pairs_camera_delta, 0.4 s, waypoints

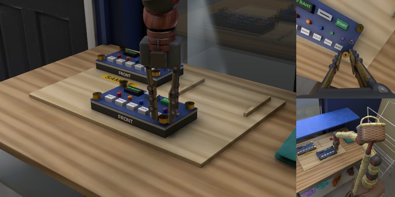R 37 30 1144, 4 91 42, 98 6 -21, 29. Base. Camera 589, -3 -91 -42

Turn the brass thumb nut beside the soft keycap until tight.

position x=+0 y=-1 z=+0 rotation rx=-1.7 ry=-42.1 rz=-19.5
